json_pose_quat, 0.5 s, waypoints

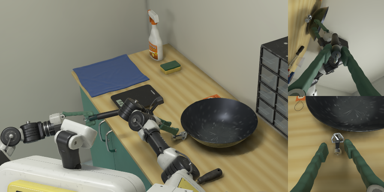R 809 -76 73, 56 -47 -68, -64 -77 1, 40. L 670 219 173, 54 -84 6, 22 21 95, 21. Camera -717 -576 1310, 77 31 -55, 33 -94 -7
{"right": {"position": [0.809, -0.076, 0.073], "rotation": [0.140, 0.863, -0.309, 0.375], "gripper": 0.040}, "left": {"position": [0.670, 0.219, 0.173], "rotation": [0.721, 0.622, 0.290, 0.096], "gripper": 0.021}}

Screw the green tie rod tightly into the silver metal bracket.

{"right": {"position": [0.819, -0.081, 0.065], "rotation": [0.143, 0.859, -0.360, 0.336]}, "left": {"position": [0.670, 0.219, 0.172], "rotation": [0.722, 0.621, 0.289, 0.096], "gripper": 0.001}}
